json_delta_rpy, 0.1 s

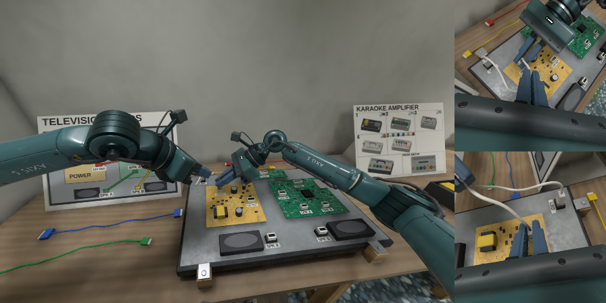R 484 -34 85, 0 77 -64, 100 -1 0, 9. L 433 7 168, 39 -59 -70, -83 -55 0, 2. Base. Camera 119 -11 412, 86 -11 -51, -13 -99 0

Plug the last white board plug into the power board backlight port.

{"right": {"position": {"x": 0.2, "y": 0.6, "z": -1.5}, "grip": 0.00}, "left": {"position": {"x": 0.1, "y": 0.0, "z": -1.7}, "grip": 0.00}}
